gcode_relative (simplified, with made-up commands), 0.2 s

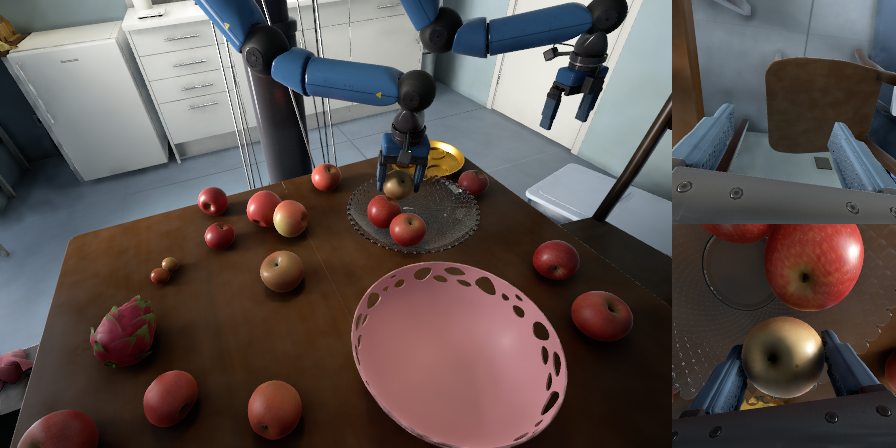R 403 185 66, -10 -6 -99, -30 -95 9, 72. L 394 624 136, 0 0 -100, 0 100 0, 94. Base. Camera 1023 -126 544, -74 18 -65, 29 95 -6

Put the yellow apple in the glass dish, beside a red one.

T1 G91 G1 X2.9 Y1.3 Z-14.0 A0.1 B0.0 C0.4 S68.0
